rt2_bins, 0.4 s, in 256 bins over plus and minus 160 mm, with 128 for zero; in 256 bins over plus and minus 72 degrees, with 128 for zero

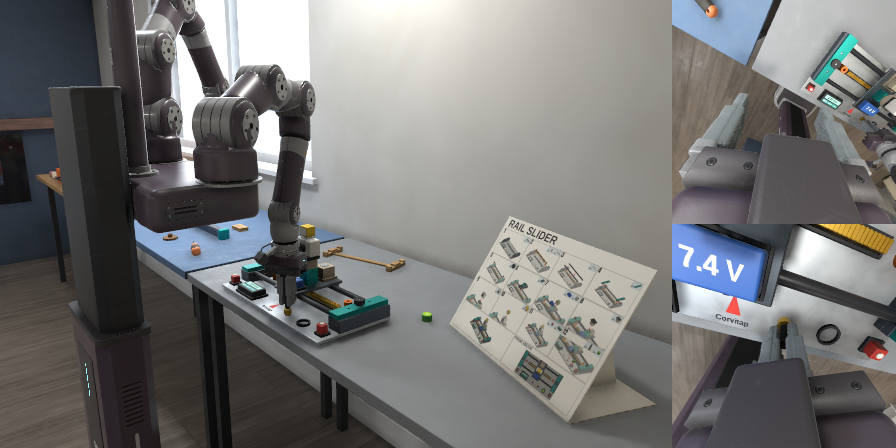R 258 -71 56, 0 0 -100, 47 -88 0, 11. L 303 353 350, 0 0 -100, 34 -94 0, 85. Base. Camera -410 -1140 567, 59 77 -24, 79 -61 -1

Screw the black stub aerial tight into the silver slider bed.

0 128 128 128 129 128 78 255 128 128 128 128 128 128 24 128 128 128
